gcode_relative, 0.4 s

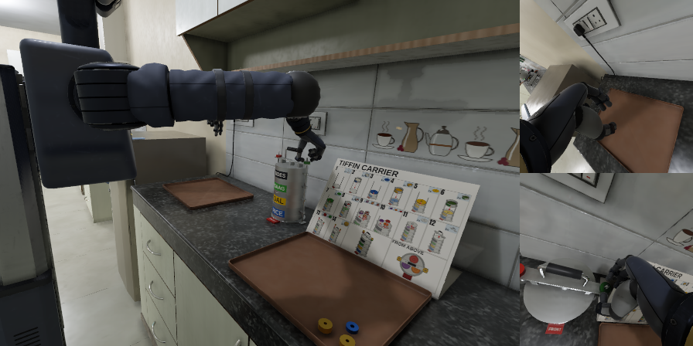R 706 -110 245, 5 20 -98, 96 -27 0, 16, tips 18 25 107, 18 66 109, 6 44 68, -10 41 61, -21 40 55. L 591 355 317, 0 0 -100, -65 -76 0, 31, tips 14 -23 124, 24 -70 125, 6 -70 125, -10 -40 66, -22 -39 60. Base. Camera -26 -742 426, 61 76 -23, 78 -62 4

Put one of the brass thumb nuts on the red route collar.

T1 G91 G1 X0.4 Y0.2 Z27.5 A0.0 B0.0 C0.0 S20.5
T1 M100 (thumb) -0.5 0.3 -0.7
T1 M100 (index) -0.5 2.6 -0.6
T1 M100 (middle) 0.0 -1.0 4.6
T1 M100 (ring) 0.1 0.0 2.5
T1 M100 (little) -0.4 0.0 2.4
T2 G91 G1 X0.0 Y0.0 Z0.0 A0.0 B0.0 C0.0 S30.9
